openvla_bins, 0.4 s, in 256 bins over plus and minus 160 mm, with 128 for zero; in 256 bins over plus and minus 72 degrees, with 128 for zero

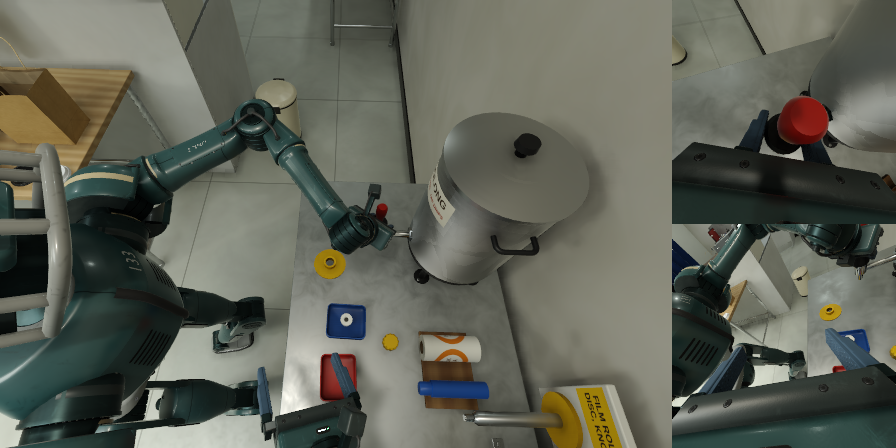R -56 231 497, -33 -50 80, 93 -3 37, 110. L 110 -2 780, 41 -10 91, 78 55 -29, 43. Base. Camera 839, 1 -48 -87

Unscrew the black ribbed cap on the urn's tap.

128 128 128 128 128 128 255 122 127 128 129 101 80 77 128 128 128
